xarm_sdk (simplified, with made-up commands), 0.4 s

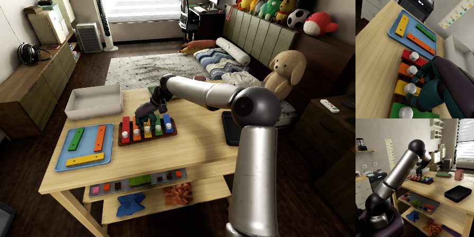R 580 262 70, -1 -1 -100, 1 100 -1, 15, tips 15 26 124, 15 67 125, 7 45 63, -10 42 57, -22 41 52. Camera 27 150 613, 75 -4 -67, -5 -100 0
arm.set_servo_cartesian([579.9, 261.8, 70.0, -179.3, -0.3, 179.4])
arm.set_gripper_position(133)
arm.move_thumb(14.5, 25.6, 123.7)
arm.move_index(15.2, 66.7, 125.2)
arm.move_middle(6.6, 44.6, 63.2)
arm.move_ring(-10.4, 42.4, 56.6)
arm.move_little(-21.9, 41.2, 51.6)

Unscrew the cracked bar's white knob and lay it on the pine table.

arm.set_servo_cartesian([580.1, 260.2, 70.2, -179.5, 0.3, 124.1])
arm.set_gripper_position(145)
arm.move_thumb(15.4, 24.2, 124.3)
arm.move_index(15.2, 69.5, 125.2)
arm.move_middle(6.6, 42.0, 72.0)
arm.move_ring(-10.3, 42.3, 63.5)
arm.move_little(-21.6, 39.7, 57.2)
